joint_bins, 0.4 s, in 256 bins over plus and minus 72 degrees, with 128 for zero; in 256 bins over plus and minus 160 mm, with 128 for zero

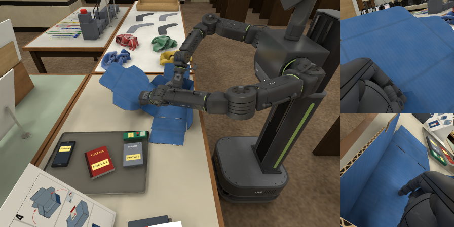R joints 99 35 -116 95 113 -32 -26, 524 -52 12, 1 1 -100, 30 95 2, 52, tips 12 -5 105, 12 84 105, 5 37 62, -8 33 55, -18 33 50. L joints 89 29 -104 62 131 -29 -5, 677 69 61, -7 -52 -85, -91 38 -16, 0, tips 18 -37 68, 15 -40 104, 5 -36 63, -8 -34 55, -19 -33 50. Torso joints 564. Base. Camera 596 845 642, -2 -76 -65, -100 2 1

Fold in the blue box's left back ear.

126 128 129 128 126 128 129 120 126 125 128 129 123 129 128 128 126 128 128 126 128 128 126 136 148 125 153 126 129 131 0 128 128 128 128 128 128 128 128 128 128 128 128 128 128 128 131 128 128 128
